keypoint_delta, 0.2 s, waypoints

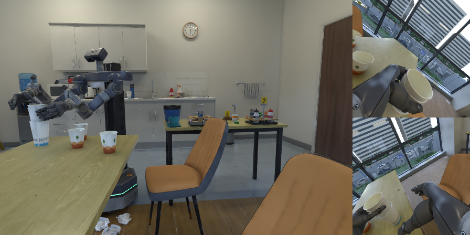R -871 59 1164, 69 52 -51, -60 1 -80, 96, tips 15 -12 123, 21 106 124, 4 106 125, -13 107 122, -28 104 102. L -717 93 1039, -77 26 -58, -61 0 80, 78, tips 15 0 125, 21 -93 126, 4 -92 125, -12 -91 122, -27 -90 109. Base. Camera 1022, 0 13 99, 100 1 0

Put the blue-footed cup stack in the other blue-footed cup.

L500500500497499504502499497t500502500i500497500m500497500r500497500l500498499 B500500500
